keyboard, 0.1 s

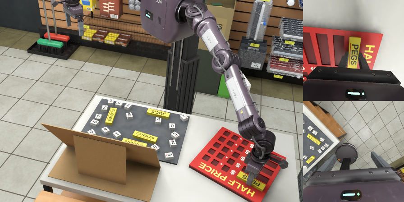R -335 753 1501, 0 100 0, -63 0 77, 110. L 446 1050 856, 0 100 0, -60 0 -80, 31. Base. Camera 1084, 3 62 78, 100 -5 0

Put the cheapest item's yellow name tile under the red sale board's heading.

L> z15
